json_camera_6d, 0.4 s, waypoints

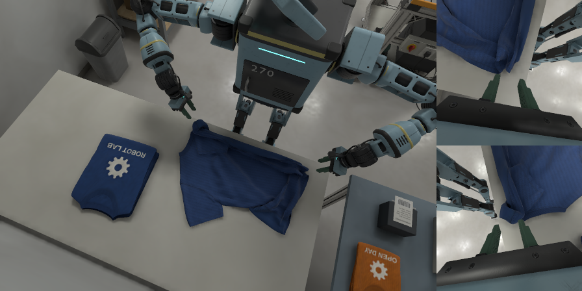R -128 -154 1201, 40 55 73, -40 83 -40, 39. L 456 89 1144, -45 25 86, 31 -86 41, 38. Base. Camera 1159, 4 -42 -91
{"right": {"position": [-0.128, -0.154, 1.201], "rotation": [0.827, 0.132, -0.547, -0.397, 0.825, -0.401], "gripper": 0.039}, "left": {"position": [0.456, 0.089, 1.144], "rotation": [-0.840, -0.450, -0.303, 0.309, -0.856, 0.414], "gripper": 0.038}, "base": [0.000, 0.000, 0.000]}

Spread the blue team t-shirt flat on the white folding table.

{"right": {"position": [-0.130, -0.160, 1.214], "rotation": [0.844, 0.098, -0.528, -0.350, 0.846, -0.402], "gripper": 0.039}, "left": {"position": [0.460, 0.088, 1.156], "rotation": [-0.830, -0.484, -0.278, 0.359, -0.845, 0.397], "gripper": 0.038}, "base": [0.000, 0.000, 0.000]}
